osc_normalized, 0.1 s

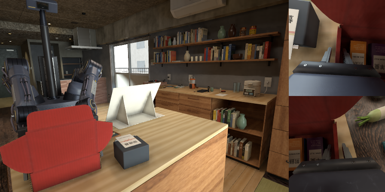R 751 -114 830, 50 0 -87, 1 -100 0, 33. L 751 107 830, 50 1 -87, 1 -100 0, 35. Base. Camera 1398 -37 1206, -84 51 -19, 52 85 -2

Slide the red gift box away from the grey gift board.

[0.001, -0.002, 0.001, 0.000, 0.003, 0.000, 0.54, -0.001, -0.003, 0.000, 0.000, 0.000, 0.000, 0.51, 0.000, 0.000, 0.000]
